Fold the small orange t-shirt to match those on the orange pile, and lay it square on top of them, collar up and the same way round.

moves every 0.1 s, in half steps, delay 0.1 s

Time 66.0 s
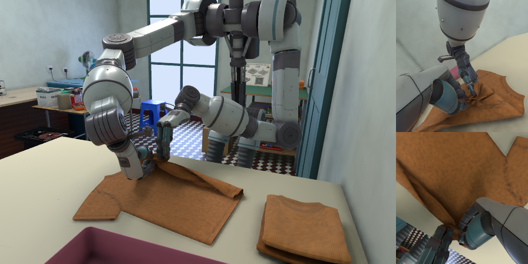C518 R458593454528524593493597477009t522545652i530574654m506575654e421509511 L469590457490591461523541588000t521454654i530436655m506440654e590588517

R499496499499500501500t499496501i500501501m500500501
R494494490493500501500t500498500i500501500m500501500
R489492478487498503500m500501500
R485490474483496505500t500497500i500503500m500504500
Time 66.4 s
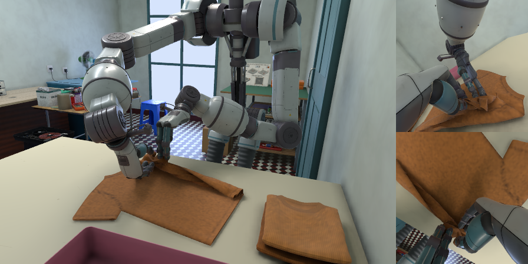C518 R457592452528527592492596474023t521536653i530580655m506580654e420508511 L469590457490591461523541588000t521454654i530436655m506440654e590588517

R485490474481496506500t500499500i500501500m500501500
R483490472481498506500t500498500i500502500m500502500
R483490472483498505500e486476502
R482488473481496503500t500497500i500503500m500502500e484474503
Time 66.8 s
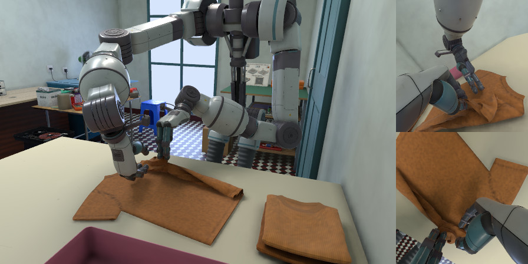C518 R453591446525540588489592462028t521534653i530582655m506582654e418505512 L469590457490591461523541588000t521454654i530436655m506440654e590588517

R480486472480496504500t500499500i500501500
R482482471476494506500t500498500i500502500m500502500
R483482472473492505500
R480480472471490504500t500498500i500502500m500502500
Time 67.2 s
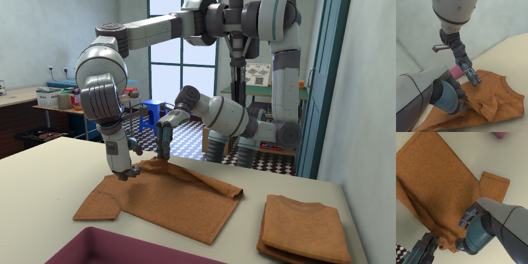C518 R449588440520553582488585448032t521532653i530584655m506585654e414499513 L469590457490591461523541588000t521454654i530436655m506440654e590588517

R478476472471492504500m500501500
R479476470471492504500t500498500i500502500m500502500
R479476470473492505500i500501500m500501500
R482478471473490505500t500498500i500501500m500502500
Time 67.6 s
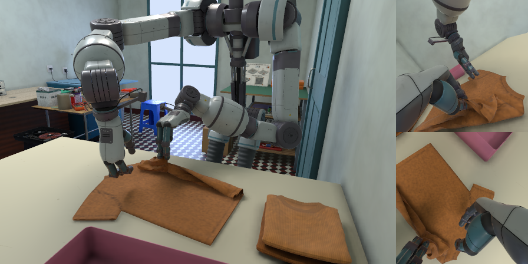C518 R445584434513569571489572431036t521530653i530586655m506587655e408495517 L469589457490591461523541588000t521454654i530436655m506440654e590588517

R479480470471490504500i500501500e476478521
R479484470471490504500t500498500i500502500e476480521
R478490469473492503500m500501500
R481498469474492501500t500498500m500501500
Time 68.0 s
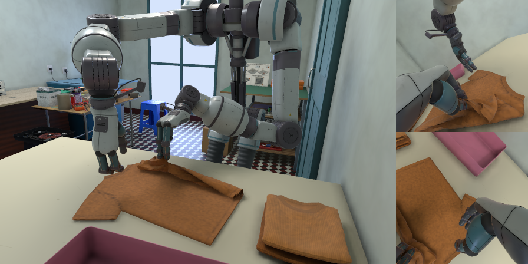C518 R440581427505582557492557418039t521528653i530588655m506588655e404490522 L469589457489591461523541588000t521454654i530436655m506440654e590588517

R479498468473492500500i500501500m500501500
R478496466473492500500t500498500i500501500m500502500
R481500466473492500500i500501500
R479500465473492500500i500502500
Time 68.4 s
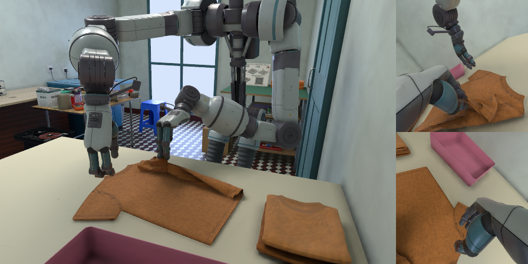C518 R436581419502591541497541409042t521526653i530589655m506590655e400491526 L469590457490591461523541588000t521454654i530436655m506440654e590588517

R481498463473492500500t501499500m500501500e486504518
R482500462473492500500t501498500m500501500
R482500462473492500500i500501500
R481500461473492500500t500498500i500501500m500502500
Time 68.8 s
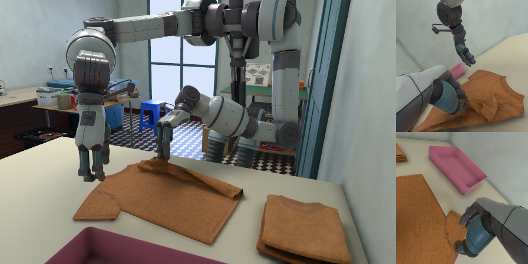C518 R432581411500597524502524403045t521525653i530591655m505591655e398492529 L469590457490591461523541588000t521454654i530436655m506440654e590588517

R481500461473492500500i500501500
R483502459473492500500t500498500i500502500
R482500462473494500500t500499500
R489502475483496499500
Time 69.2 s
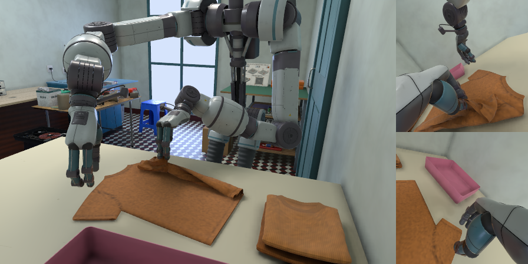C518 R428580402500600505508505400049t521523653i530593655m505593655e397496532 L469590457490591461523541588000t521454654i530436655m506440654e590588517

hold
hold
L500500500
L500500500
L499496493507498499500e490496485
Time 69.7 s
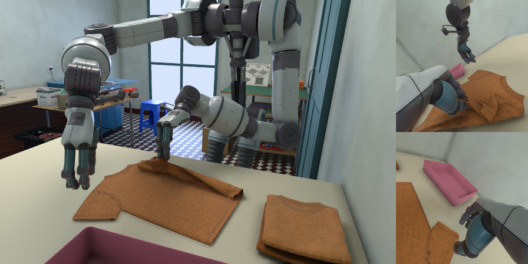C518 R427581399500600500509500400049t521523653i530593655m505593655e397498533 L469589457490591461523541588000t521454654i530436655m506440654e589588517

L499492487514496498500e481492469
L498488483519494497500e474488456
L498490480522494494500e468490464
L499488474524492494500e457494476
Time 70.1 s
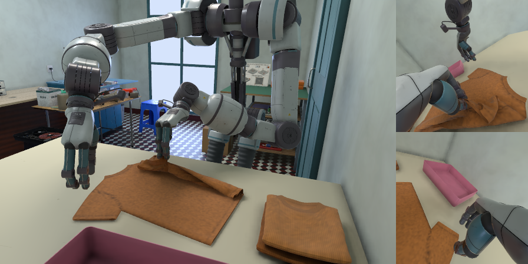C518 R427581400500600500509500400049t521523653i530593655m505593655e397498533 L469588456491594468522534592000t521454654i530436655m506440654e587587512

L499490474526490496500e451496484
L499494474527490495500
L499494472530490495500
L498494470530492495500
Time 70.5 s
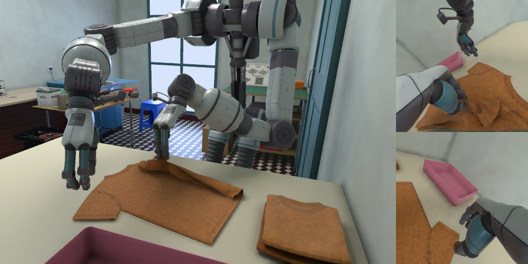C518 R428581400500600500509500400049t521523653i530593655m505593655e396499533 L469587451496599484517516597000t521454654i530436655m506440654e578586508

L498498470530492495500
L498502470530492495500
L498504467530492498500
L498510470528492499500e461484481
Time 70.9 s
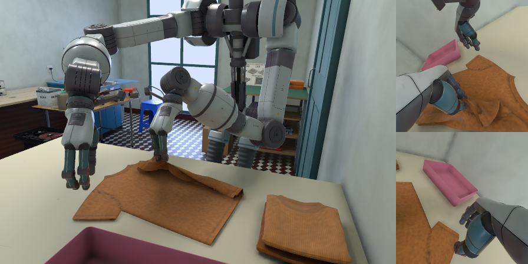C518 R427581400500600500509500400049t521523653i530593655m505593655e396498533 L468587446500600506511494599000t521454654i530437655m506440654e567584505

L500514470527492497500e478482466
L500518473527494497500e490478453
L499522472526494499500e499478448
L499524474523494499500e504478451
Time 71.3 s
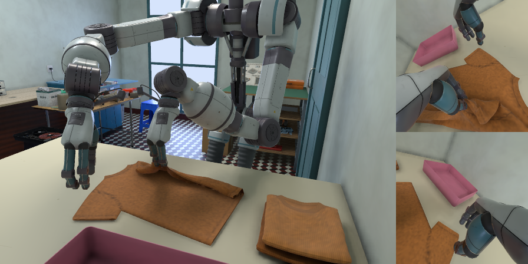C518 R427581400500600500509500400049t521523653i530593655m505593655e397498533 L468589441501597526506474596000t521454654i530437655m506440654e561580499

L500522476520494498500e507478454
L498520480518496500500e505482463
L500518484516496500500e503486473
L499512490e502494485
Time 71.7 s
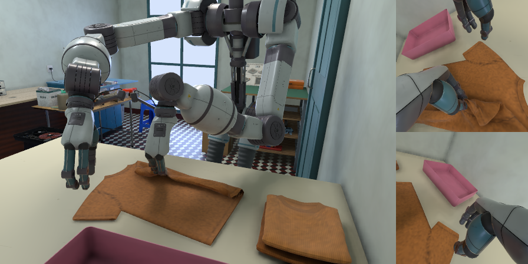C518 R427581399500600500509500400049t521523653i530593655m505593655e397498533 L468594437501591540502460591000t521454654i530437655m506440654e562576489

L500504494503498500500
L500500500
hold
hold
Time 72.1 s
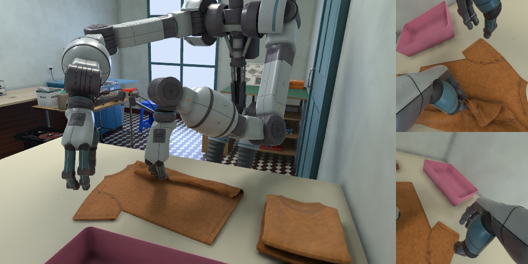C518 R428581400500600500509500400049t521523653i530593655m505593655e396498533 L468595436501590544501456590000t521454654i530437655m506440654e562575487

hold
hold
hold
Rt500498500i500502500m500502500 L499506499e507498493
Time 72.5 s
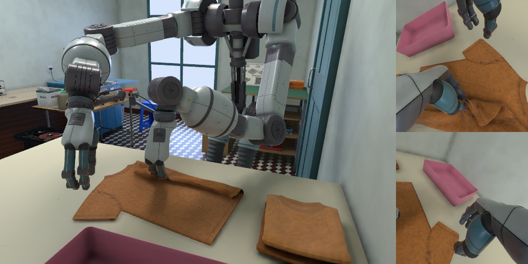C518 R427581400500600500509500400049t521523653i530593655m505593655e396498533 L468595436501590544501456590000t521454654i530437655m506440654e562575487

L499514496e513494488
Rt500498500 L500518492e517492483
L501516489i499512495e517492483
Lt502487496i500507497m500499499e515492481
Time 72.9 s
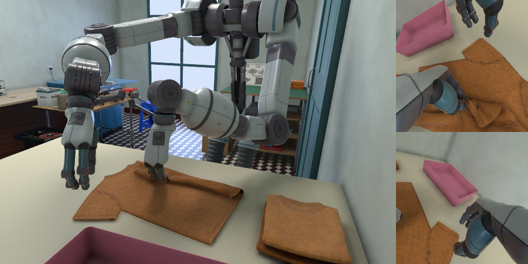C518 R427580400500600500509500400053t521521653i530595655m505595655e397498533 L468598435501590544501456590000t521454654i530437655m506440654e564574485

L500502497t501491498i500503499m500498500e515492481
L502494496t501497499i500495500m500492501e514490480
L500494494t501495499i500496500m500495501e514488480
L499492493t501498498i500490500m500493500e511488477
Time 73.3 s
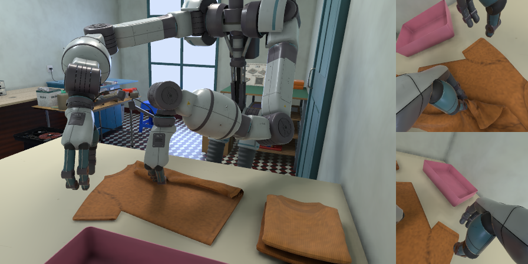C518 R427581400500600500509500400053t521521653i530595655m505595655e397498533 L468598434501590544501456590000t520454654i530437655m506436654e567572481

L500490492t501494498m500499500e511486477
L502486493501502501500t501499499i500488499m500497500
L502478493501504501500t501505500i500494498m500495500
L502470493500504500500t500510500i500495499m500491500
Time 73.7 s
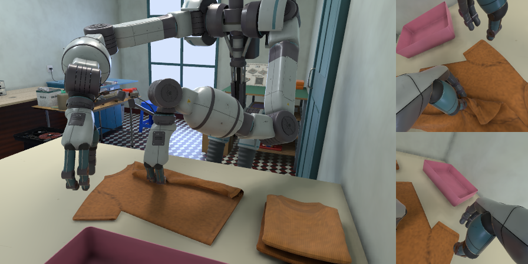C518 R427581399500600500509500400053t521521653i530595655m505595655e397498533 L468596432501590544502456590002t521451653i530425655m506432654e568570477

L503470492501504499500t500512500i500495500m500489500
L502466487503506500500t500511501i500494501m500490501
L504468483501506501500
R500506500 L507472481500508500500m500497500
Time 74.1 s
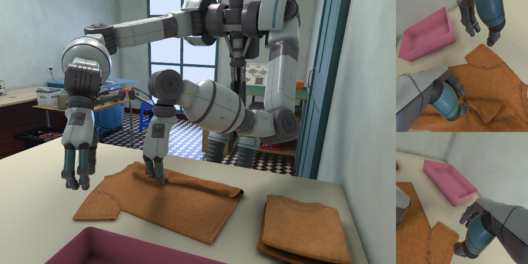C518 R427581400500600500509500400053t521521653i530595655m505595655e397498533 L468589430502589545505455589024t522464653i530419654m506419655e568568474

R500514500 L508476479501510499500t500501500
R500520500e503504497 L509478474501512499500
R500522500500502500500e503504497 L509480468500514500500
R501522499e504508499 L512482462501516501500
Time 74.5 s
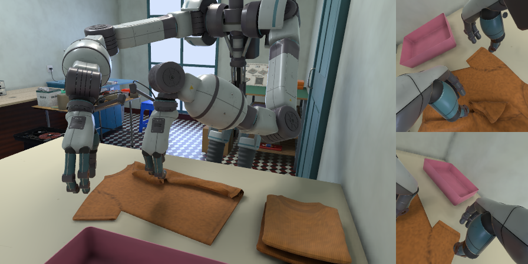C518 R427583400500600500509500400053t521521653i530595655m505595655e397499532 L470584426506589545511455588027t522466653i530418655m506418654e568564470

R503526500e506512498 L515484460503518500500
R503530500499502501500 L518484454500518500500
R500530500 L517484450500518500500
R500530500 L519490449500516500500
